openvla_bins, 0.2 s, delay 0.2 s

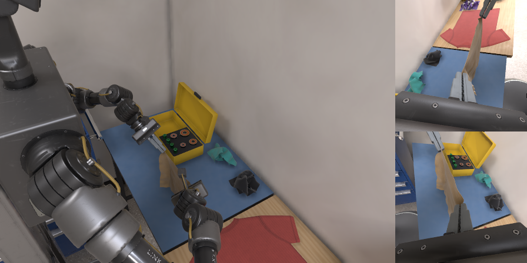R -28 201 1012, -3 -4 100, 87 -49 1, 2. L -143 72 1158, 65 74 15, -71 67 -22, 2. Base. Camera 1072, 3 -76 -65

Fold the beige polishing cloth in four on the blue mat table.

128 129 129 128 128 128 13 128 129 129 134 133 132 0 128 128 128
